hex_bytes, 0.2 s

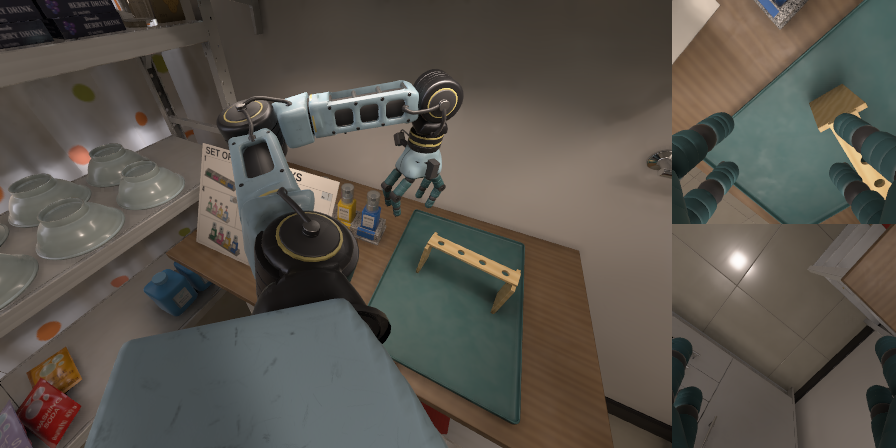R 513 250 -162, 0 100 0, -22 0 98, 112, tips 19 -66 131, 19 66 131, -19 66 131, -19 -66 131. L 162 367 440, 0 100 -1, 94 1 34, 62, tips 19 39 131, 19 -39 131, -19 -39 131, -19 40 131. Base. Head 77 45. Camera 604, 0 70 71, 100 0 0

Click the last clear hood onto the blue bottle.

done
